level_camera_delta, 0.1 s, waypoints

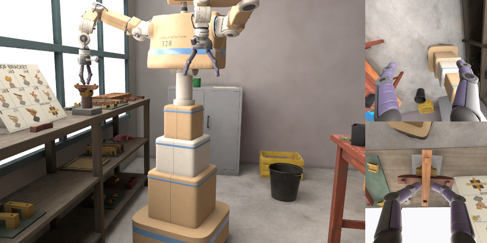R -541 76 1727, 1 100 1, -23 1 -97, 22, tips 0 -19 145, 0 20 146. L 77 12 1305, 0 100 0, -90 0 44, 126, tips 0 75 146, 0 -74 147. Base. Camera 1078, 0 17 99, 100 -1 0

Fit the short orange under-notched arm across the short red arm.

R500495500499500500503t500499500i500501501 L500500499500500500500 B500499500
